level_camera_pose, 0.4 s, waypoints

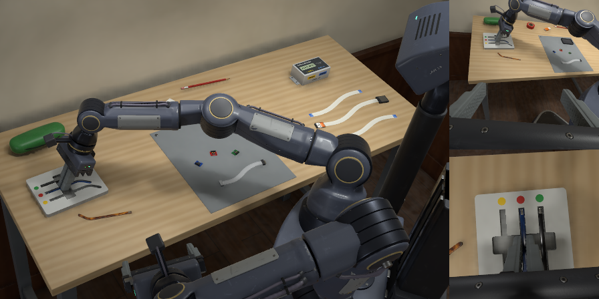R -274 1232 1093, -32 93 -21, -58 -2 82, 6. L -9 939 669, -18 55 81, 94 -15 30, 110. Camera 1250, 8 69 72, 99 -12 0
R431808523468593479442498582006 L498735417482555581594485530110

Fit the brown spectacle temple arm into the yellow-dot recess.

R431808523468593479442498582021
